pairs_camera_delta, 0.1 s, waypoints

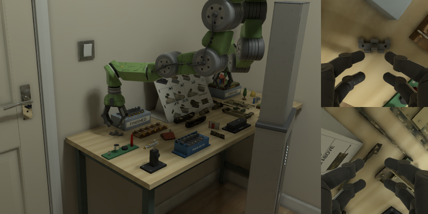R 365 -122 1994, -3 94 33, 100 3 1, 29, tips 18 -22 146, 18 23 147, -18 22 147, -18 -22 147. L -213 76 1573, -3 95 32, 98 8 -17, 29, tips 18 22 146, 18 -23 147, -18 -22 146, -18 22 146. Base. Camera 658, 3 -94 -33

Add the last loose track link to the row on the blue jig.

R: rotation rx=-0.1 ry=-0.2 rz=+0.1 thumb thumb_x=+0 thumb_y=+0 thumb_z=+0 index index_x=+0 index_y=+0 index_z=+0 middle middle_x=+0 middle_y=+0 middle_z=+0 ring ring_x=+0 ring_y=+0 ring_z=+0 | L: position x=+0 y=+14 z=+5 grip=-8 thumb thumb_x=+0 thumb_y=-4 thumb_z=+0 index index_x=+0 index_y=+5 index_z=+0 middle middle_x=+0 middle_y=+4 middle_z=+0 ring ring_x=+0 ring_y=-4 ring_z=+0 | base forward=+0 left=+0 turn_left=+0.0
